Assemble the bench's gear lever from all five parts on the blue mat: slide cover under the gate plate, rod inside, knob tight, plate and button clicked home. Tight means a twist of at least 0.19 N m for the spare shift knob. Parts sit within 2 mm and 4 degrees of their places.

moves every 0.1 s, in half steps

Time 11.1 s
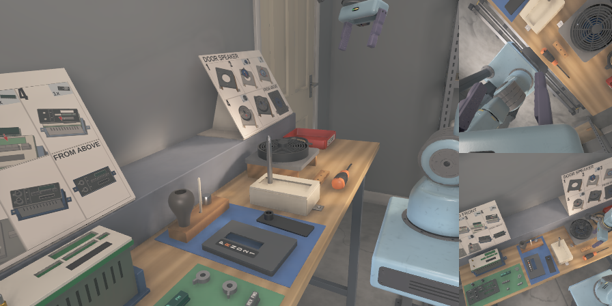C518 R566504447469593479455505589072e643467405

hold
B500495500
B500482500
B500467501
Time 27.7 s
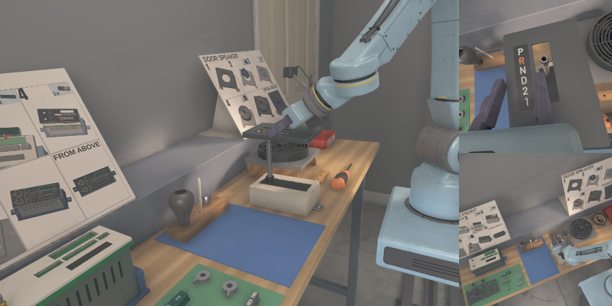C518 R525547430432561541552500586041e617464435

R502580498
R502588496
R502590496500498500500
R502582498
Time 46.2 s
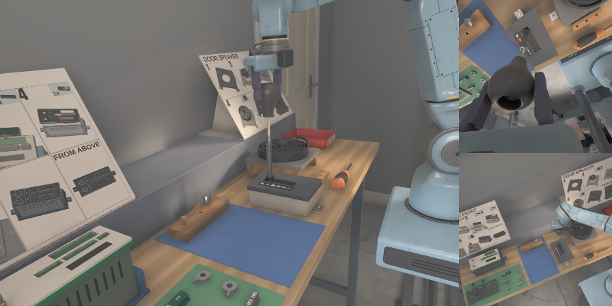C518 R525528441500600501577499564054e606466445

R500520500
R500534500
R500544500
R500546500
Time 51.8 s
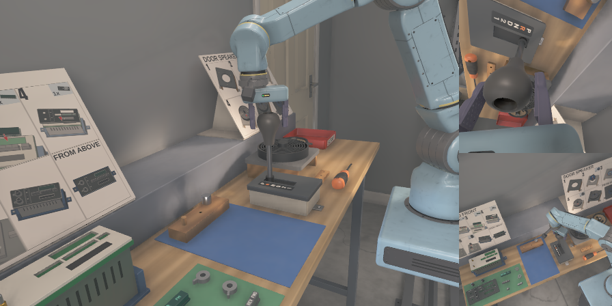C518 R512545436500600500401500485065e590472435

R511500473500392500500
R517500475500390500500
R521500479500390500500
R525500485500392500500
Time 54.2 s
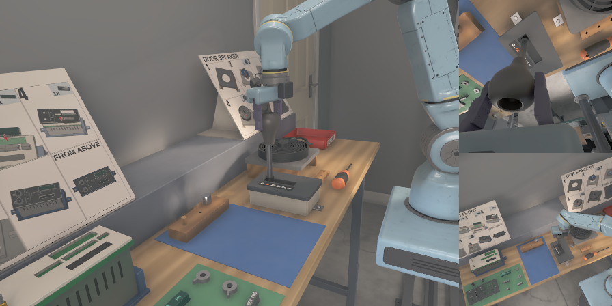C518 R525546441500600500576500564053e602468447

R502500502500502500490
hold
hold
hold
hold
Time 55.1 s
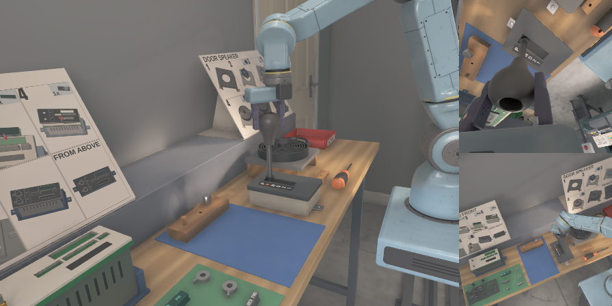C518 R526546439500600500597500523053e602467446

R501500478500594500500
R497500480500592500500
R495500480500592500500
R489500479500594500500
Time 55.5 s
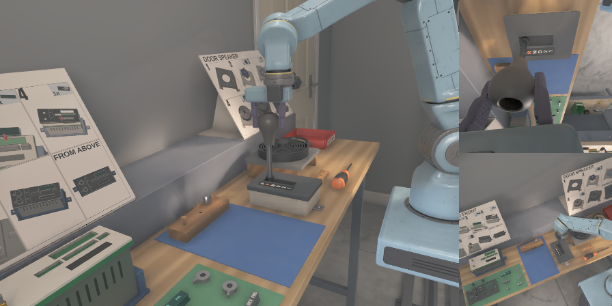C518 R526546434500600500589500455053e602467443

R487500481500596500500
R483500485500596500500
R481500487500596500500e483506483
R478500491500596500500
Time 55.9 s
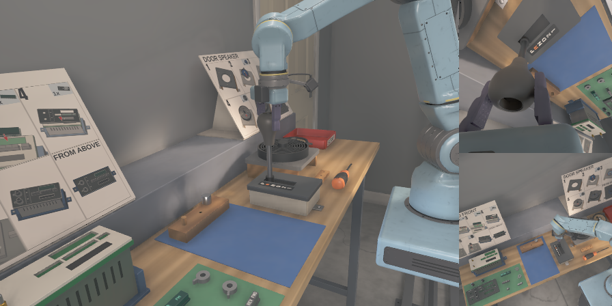C518 R522546431500600500536500407053e599468440

R476500495500598500500
R474500499500602500500
R476500505500602500500
R476500509500604500500
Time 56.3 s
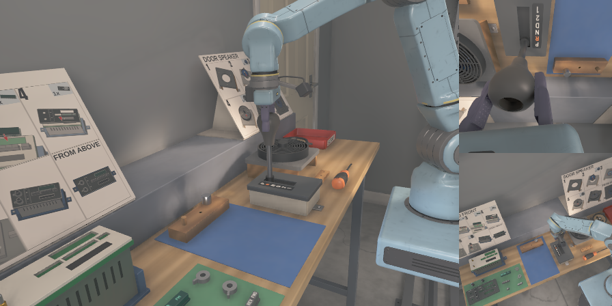C518 R517546431500600500461500408053e595470438

R477500515500608500500
R481500519500610500500
R485500521500610500500
R489500523500608502500
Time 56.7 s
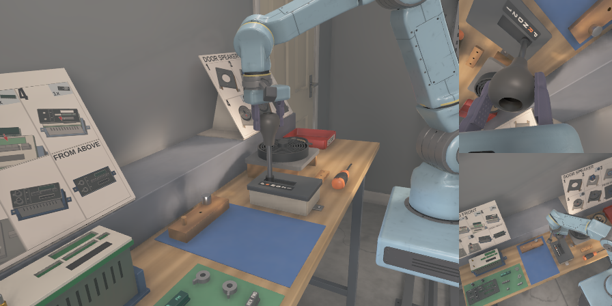C518 R514546435500600500406500467053e592471436

R495500526500610502500
R499500526500610502500
R505500526500610502500
R511500525500610502500
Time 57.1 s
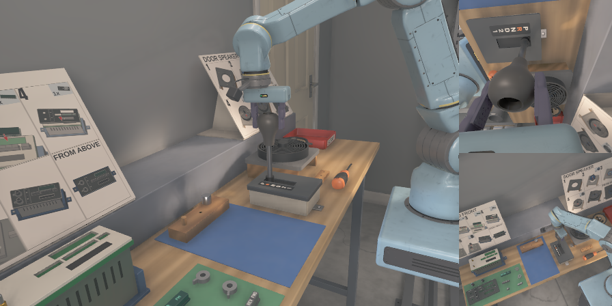C518 R514546440500600500413500548053e591471434

R515500521500606502500
R517500517500598502500
R515500513500582500500
R514500509500560500500
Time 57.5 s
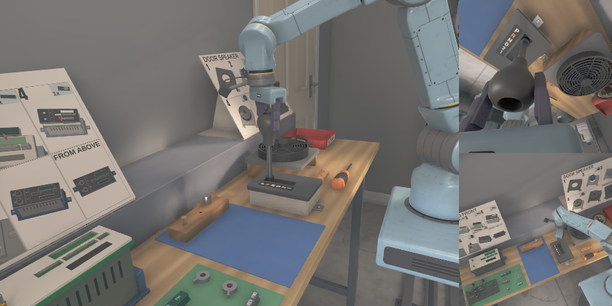C518 R517546443500600500462501593053e593471433

R508500504502532500500
hold
hold
R500500502500498500513
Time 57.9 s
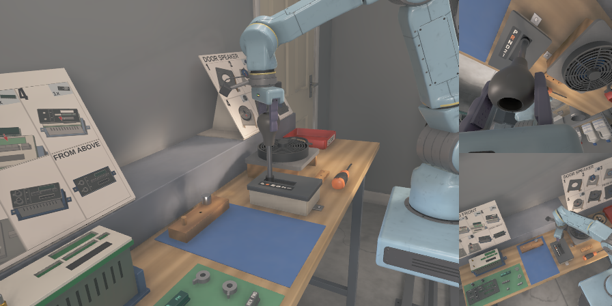C518 R518546443500600500471501596053e594470432

hold
hold
hold
R500500498502498500500
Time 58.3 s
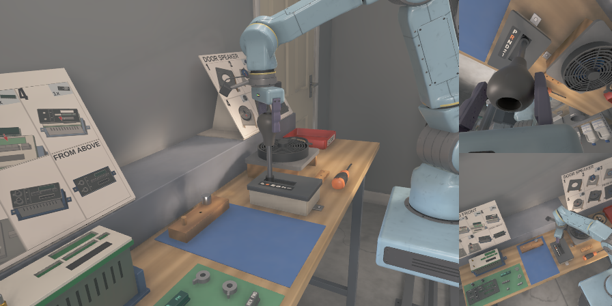C518 R518546444500600500470500595066e594470432

R494500500502478500500
R484500501500450500500
R478500495500422500500
R479500485500402500500
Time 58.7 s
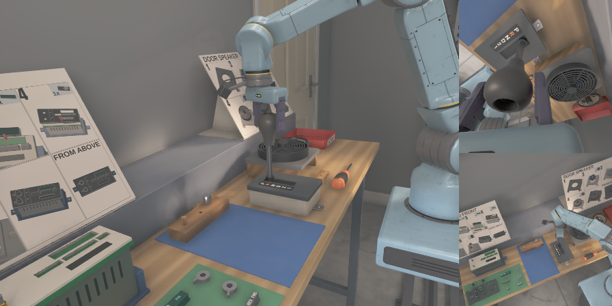C518 R514546443500600500432500573066e592471433

R483500477500392500500
R485500473500390500500
R491500472500390500500
R497500472500392500500
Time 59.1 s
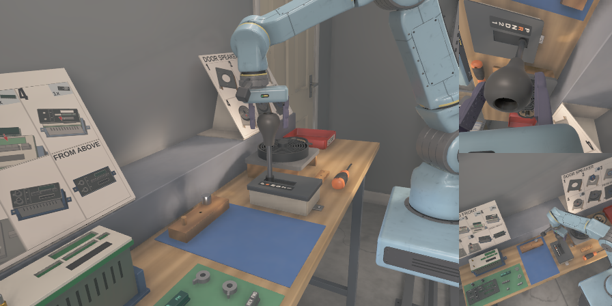C518 R512546437500600500400500499066e590472435

R505500470500390500500
R511500471500390500500
R517500475500388500500
R519500481500390500500
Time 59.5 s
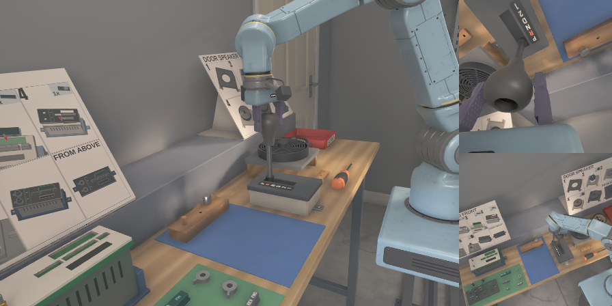C518 R515546431500600500435500424066e592471437

R525500485500392500500
R527500489502396500500
R526500493502398500500
R528498499500398500500
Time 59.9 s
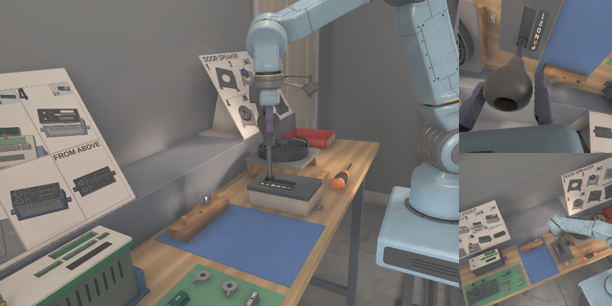C518 R520546429500600500508500400066e596469439

R528500505500400500500
R523500511500404500500
R521500515500406500500
R519500519500404500500
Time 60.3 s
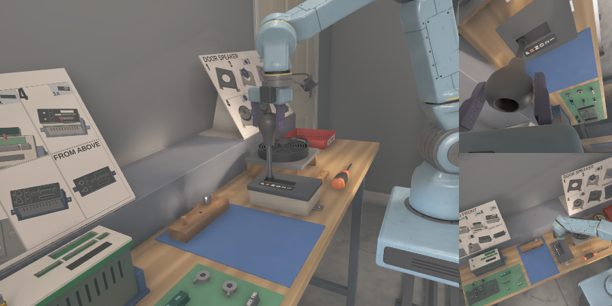C518 R526546432500600500573500432066e601468442

R517498521500404500500
R511500523500406500500
R507500524500408500500
R503500524500410500500
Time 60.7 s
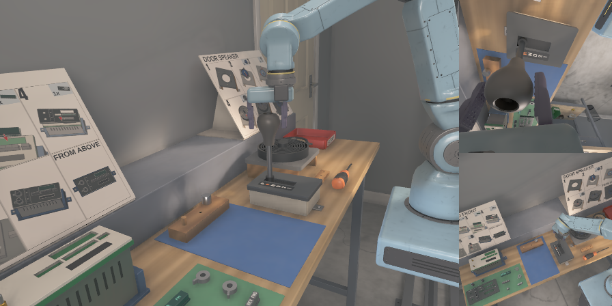C518 R528546437500600500600500496066e604467444

R499500524500408500500e500500504
R493500524500410500500
R487500517500420500500
R485500513500436500480
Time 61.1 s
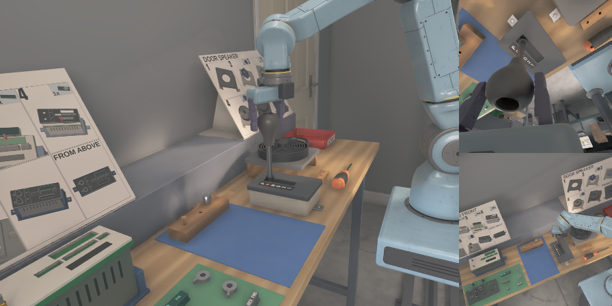C518 R526546441500600500583500556066e603467446

R492500506500464500500
hold
R500500500
hold
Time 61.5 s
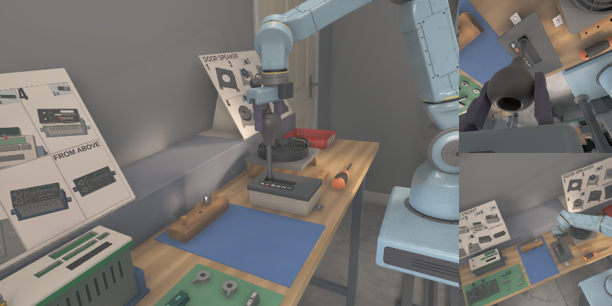C518 R525546441500600500576500564054e602468446

hold
hold
hold
R504500494500528500500
R507500488500558500500
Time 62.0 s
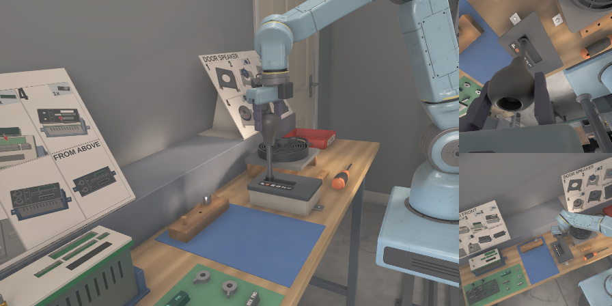C518 R525546441500600500582500558054e602467446

R507500482500578500500
R505500480500590500500
R501500478500594500500
R497500478500594500500
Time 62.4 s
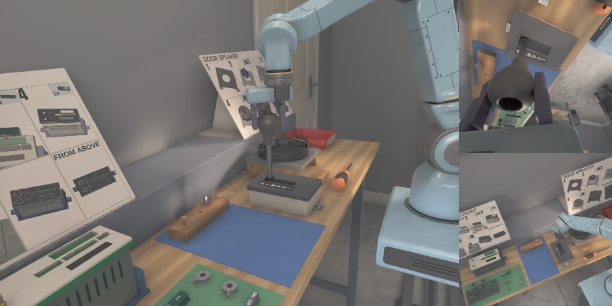C518 R527546437500600500600500497054e603467444

R493500480500592500500
R489500479500594500500
R485500481500594502500
R483500485500594502500
